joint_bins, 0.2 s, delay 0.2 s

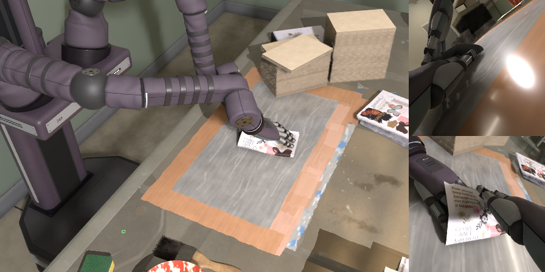R joints 6 86 57 51 -59 56 -23, 724 61 807, -22 -2 -97, 47 88 -12, 32, tips 61 118 83, 27 159 110, 4 171 116, -18 161 111, -41 133 100. L joints -2 63 -18 107 -46 -53 5, 674 144 735, 34 -26 -90, -72 55 -43, 32, tips 61 -118 83, 27 -159 110, 4 -171 116, -19 -162 111, -41 -134 99. Torso joints 534. Camera 1140 -850 1748, -40 63 -66, 87 49 -6

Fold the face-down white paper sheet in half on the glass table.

126 132 134 117 132 136 121 69 128 128 128 128 128 128 128 128 128 128 128 128 128 128 128 127 124 128 131 127 129 129 34 128 128 128 128 128 128 129 129 128 128 127 127 127 125 125 128
